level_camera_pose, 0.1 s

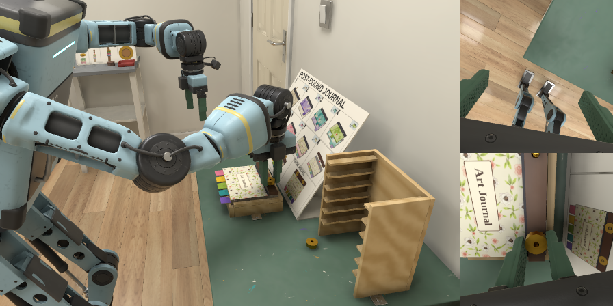R 87 470 757, -1 100 0, 93 1 36, 25. L -120 383 1041, 0 100 0, 42 0 -91, 110. Base. Camera 543, -2 46 89, 100 3 0
R522618439499600500593501536025 L470596510500600500542500409110 B500500500

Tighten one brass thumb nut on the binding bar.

R522618439499600500600501491022
